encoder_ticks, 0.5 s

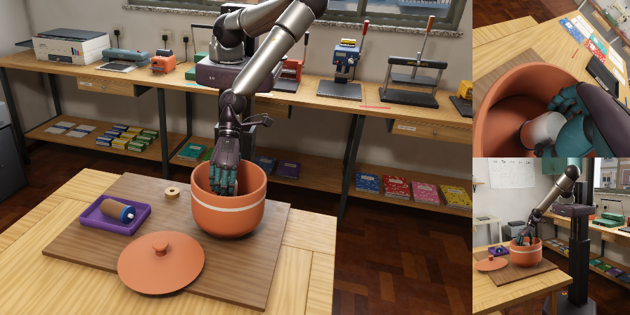R joints -58 68 -46 115 -35 -33 76, 507 142 145, 0 -1 -100, 99 15 0, 54, tips 15 13 124, 21 81 125, 4 81 125, -13 82 122, -27 83 109. Torso joints 926. Base. Camera 1334 357 717, -85 -21 -49, -26 97 4
1384,2822,1523,3356,1648,1668,2917,54,15,13,124,21,81,125,4,81,125,-13,82,122,-27,83,109,926,0,0,2048

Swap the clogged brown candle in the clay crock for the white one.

1553,2927,1423,3176,1248,1136,2508,53,15,12,124,21,81,125,4,82,125,-13,82,122,-27,83,109,926,0,0,2048
